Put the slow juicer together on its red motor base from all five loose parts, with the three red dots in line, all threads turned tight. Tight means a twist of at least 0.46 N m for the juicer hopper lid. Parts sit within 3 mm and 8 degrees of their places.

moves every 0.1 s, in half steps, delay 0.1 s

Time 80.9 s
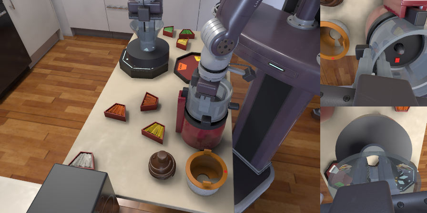C547 R493595410500600500400500509018e537487428 L536620358502600506537494593010e568500358

hold
hold
hold
L504500501503500506500
L504502501504500510500
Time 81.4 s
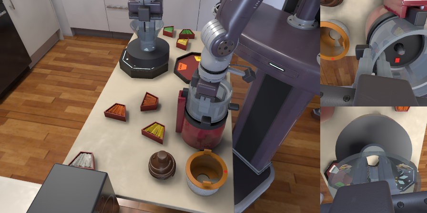C547 R493595410500600500400500509018e537487428 L536621359500600507537494593010e568501358

L506504500
L504504499
L506502500
L507500499
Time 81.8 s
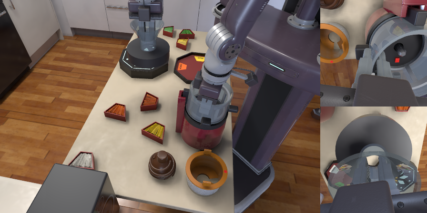C547 R493595410500600500400500509018e537487428 L537622358498600507537494593010e568501357

L506504500
L501508501500500497500
L499506501499500493500
L496504501500500492500
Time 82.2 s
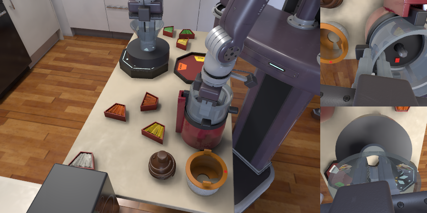C547 R493595410500600500400500509018e537487428 L537623358499600507537494593011e567502357

hold
L499498501501500499500
hold
hold
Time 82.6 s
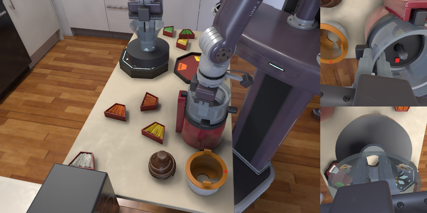C547 R493595410500600500400500509018e537487428 L536624359503600507537493593011e565504357

L503496500500500500526
hold
L503496500
hold
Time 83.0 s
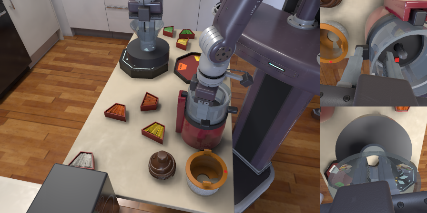C547 R493595410500600500400500509018e537487428 L536624359503600507537493593037e565503358

L503496500
L503494500
L503478500
L504458501
L509444508
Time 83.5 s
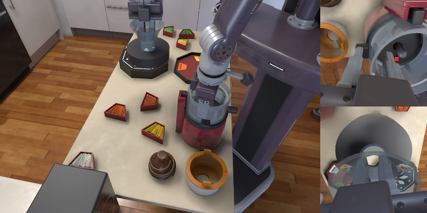C547 R493595410500600500400500509018e537487428 L536622359503600507537493593037e566502358

L516444518499500501530
L530464535494500503500
L540484553492500503500
L539494552493500501500
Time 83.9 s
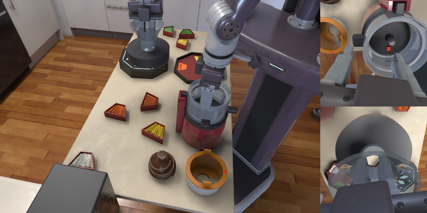C547 R493595410500600500400500509018e537487428 L539612363501600505537495593067e574494361

L531496539496500501500
L519498521
L507498507500500500500
L503498500500500500500
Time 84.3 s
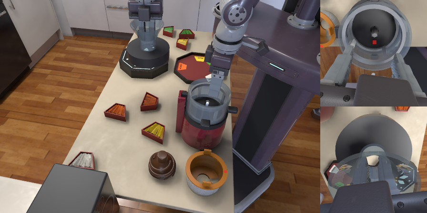C547 R493595410500600500400500509018e537487427 L545611371500600500537500593067e579492367

hold
hold
L492512503
L480524506
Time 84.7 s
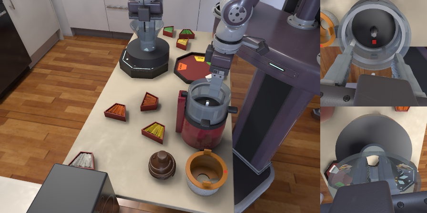C547 R493595410500600500400500509018e537487428 L545611371500600500537500593067e577493367

L482534504
L490540502
L497542500
L501536501
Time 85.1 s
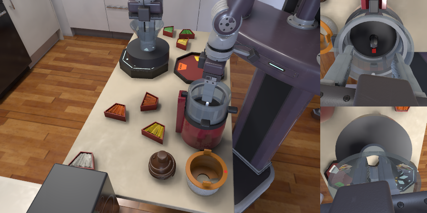C547 R493595410500600500400500509018e537487428 L541618372500600500537500593067e572497368

L503528500
L503520500500500500523
L503512500
hold
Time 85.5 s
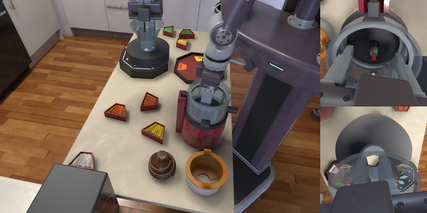C547 R493595410500600500400500509018e537487428 L541625372501600500537499593078e567502369

L503502500
hold
hold
hold
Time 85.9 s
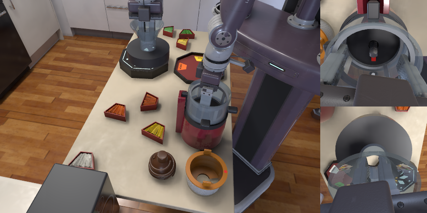C547 R493595410500600500400500509018e537487427 L541625372501600501537499593086e567503369

hold
L503500500499510501500
L503498500499522501500
L503498500499532501500
L503498500499536501500
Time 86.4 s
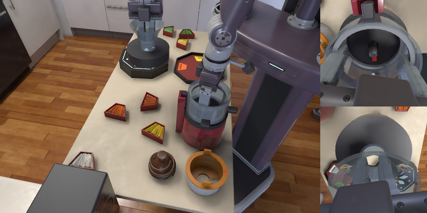C547 R493595410500600500400500509018e537487428 L541625372501600501546499589086e567503369

L504498499499538501500
L503498497499538501500
L501498499499534501500
L503498500500526500500
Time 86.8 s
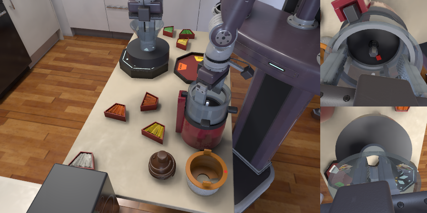C547 R493595410500600500400500509018e537487428 L541625372501600500569500572086e567502369

L503500500501514501500
hold
hold
hold
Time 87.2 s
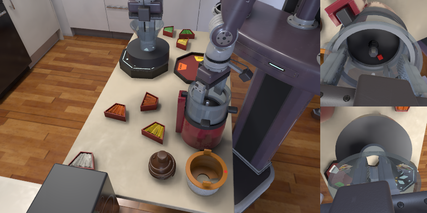C547 R493595410500600500400500509018e537487428 L541625372500600501575499566086e567502369

hold
L503502500499502501490
L503502500499502501490
L503504500500500500490
L501500499500500500494
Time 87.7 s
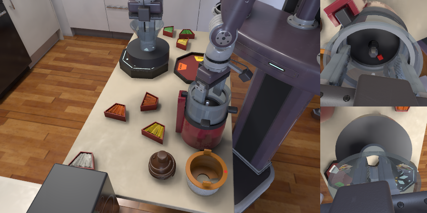C547 R493595410500600500400500509018e537487428 L541625372500600500576500565076e567503369

hold
L503496500
L504494501
L503478500
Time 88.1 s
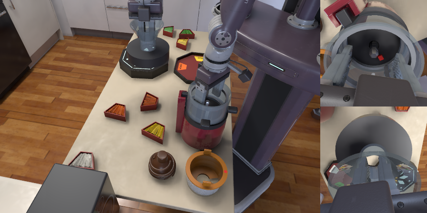C547 R493595410500600500400500509018e537487428 L541625372500600500576500565070e567503369

L503456500
L503434497
L503424489500502500500
L501440456500508500500
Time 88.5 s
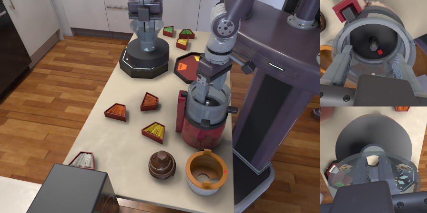C547 R493595410500600500400500509018e537487428 L541617372500600500576500565070e572497368

L502466421500512500484
L500498400500514500500
L498526394499514499500
L498542394499512499500
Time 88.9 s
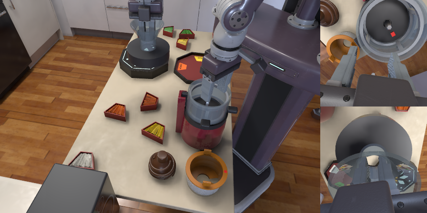C547 R493595410500600500400500509018e537487428 L541610356500600501581499558054e576494357

L498546397497512500500
L500552400497512500500
L501558405497512500500
L501570417497512500500
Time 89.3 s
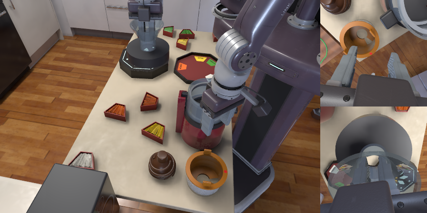C547 R493595410500600500400500509018e537487428 L540619337501600501586499552054e571500346

L499578432497512503500
L502568460499508501500
L504550484497506500500
L501526496
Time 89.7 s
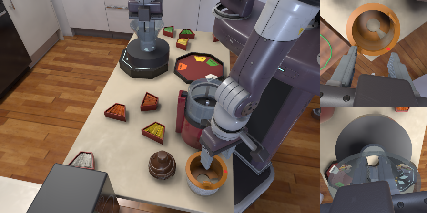C547 R493595410500600500400500509018e537487428 L540634323501600502589499545054e565512335

L503508500
hold
hold
L494514514
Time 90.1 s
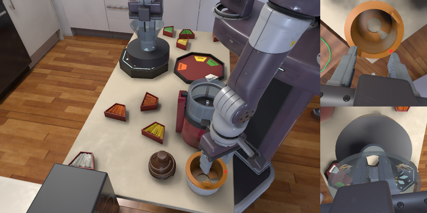C547 R493595410500600500400500509018e537487428 L540637323501600500590499543054e563515334

L485528527
L486542523
L496552510
Re500502500 L500556503e472546489
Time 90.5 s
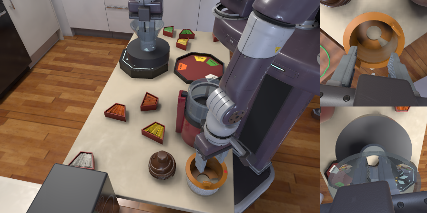C547 R493595410500600500400500509018e537487428 L538643326501600500590499544054e559519336

L501550501
L503540500
L503528500500500503523
L504516501
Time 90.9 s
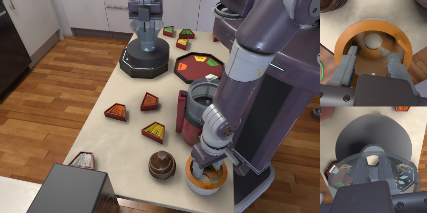C547 R493595410500600500400500509018e537487428 L538654326501600500590499543054e554529334

hold
L501502501500500500500
hold
hold
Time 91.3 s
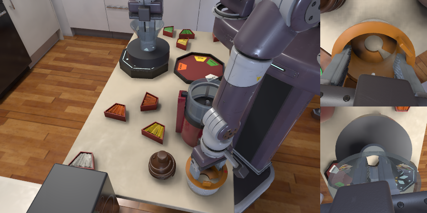C547 R493595410500600500400500509018e537487428 L538656327500600500590499543073e554530334

hold
L503502500
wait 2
L503482500
L503460500
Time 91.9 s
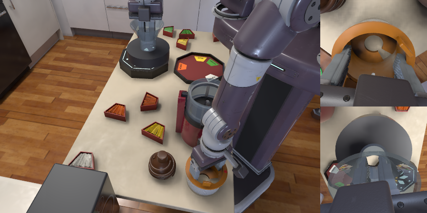C547 R493595410500600500400500509018e537487428 L538656327501600500590499543073e554530334

L501438501
L503426503
L503408503
L500396503
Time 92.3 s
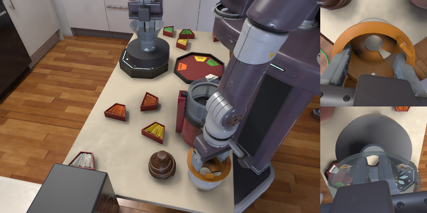C547 R493595410500600500400500509018e537487428 L538642327500600500590500544073e558520335

L499390507
L499390513
L497392520
L496394527500502500500
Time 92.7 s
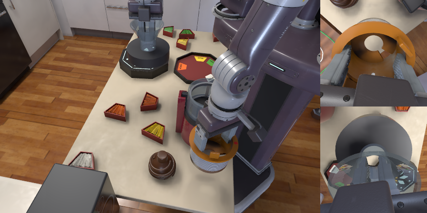C547 R493595410500600501400500509018e537487428 L537619329500600500590500543073e568503341

L492400543
L486408557501502499500
L480432578501502499500
L475460594
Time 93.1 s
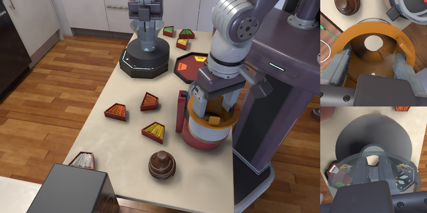C547 R493595410500600501400500509018e537487428 L534599338500600500591500542073e579491350

L473484602501502499500
L474500598
L482516569501502501500
L493524535
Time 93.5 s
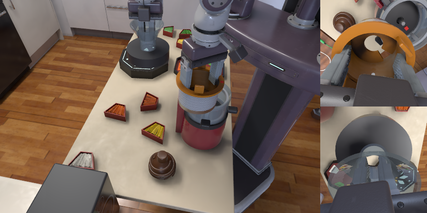C547 R493595410500600500400500509018e537487428 L528597358501600499591500541073e578490360

L499518513
L503506503
hold
hold
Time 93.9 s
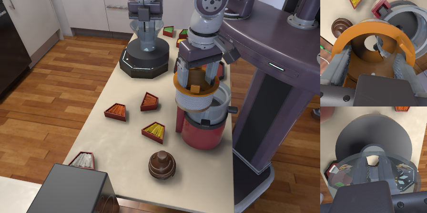C547 R493595410500600500400500509018e537487428 L528600361500600500591500541073e575492362

hold
hold
L526498520
L551498539500498500500
L561498546
